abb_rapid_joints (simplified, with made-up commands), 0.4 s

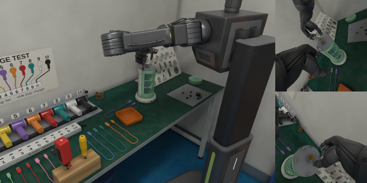R joints 85 8 -101 87 52 -59 65, 540 102 1107, 0 -1 -100, 89 45 -1, 34, tips 12 12 106, 19 70 107, 4 48 97, -8 34 55, -18 33 50. L joints 72 73 -93 131 49 -47 41, 430 204 1096, 0 -2 -100, -86 50 -1, 23, tips 13 -15 104, 13 -64 105, 6 -37 62, -8 -33 55, -18 -33 50. Torso joints 917. Base. Camera -588 836 1582, 76 -45 -48, -50 -87 2
T_ROB_R: MoveAbsJ [85.4,8.5,-100.8,87.1,52.2,-59.1,65.2], v10, fine, tool0;
T_ROB_R: g_MoveTo 34.4;
T_ROB_R: Set_thumb [12.3,11.7,105.7];
T_ROB_R: Set_index [18.6,69.8,107.3];
T_ROB_R: Set_middle [4.5,47.7,96.7];
T_ROB_R: Set_ring [-8.1,34.0,55.4];
T_ROB_R: Set_little [-17.8,32.5,49.6];
T_ROB_L: MoveAbsJ [71.9,72.9,-92.6,130.6,49.4,-47.0,40.9], v10, fine, tool0;
T_ROB_L: g_MoveTo 23.1;
T_ROB_L: Set_thumb [12.5,-14.5,104.4];
T_ROB_L: Set_index [12.6,-64.0,105.2];
T_ROB_L: Set_middle [5.6,-36.6,62.1];
T_ROB_L: Set_ring [-8.4,-33.5,55.3];
T_ROB_L: Set_little [-17.9,-32.6,49.8];
Set_torso [916.7];
Set_base [0.0,0.0,0.0];

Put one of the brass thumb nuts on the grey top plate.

T_ROB_R: g_MoveTo 60.7;
T_ROB_R: Set_thumb [12.3,-10.1,103.2];
T_ROB_R: Set_index [13.6,89.0,103.6];
T_ROB_R: Set_middle [5.0,36.9,63.6];
T_ROB_R: Set_ring [-8.1,33.9,55.0];
T_ROB_R: Set_little [-17.7,32.5,49.6];
T_ROB_L: g_MoveTo 23.4;
T_ROB_L: Set_thumb [12.4,-14.7,104.4];
T_ROB_L: Set_index [12.6,-64.4,105.0];
T_ROB_L: Set_middle [5.6,-36.9,61.8];
T_ROB_L: Set_ring [-8.4,-33.4,55.3];
T_ROB_L: Set_little [-17.4,-32.4,49.3];
Set_base [-0.1,-0.2,0.0];
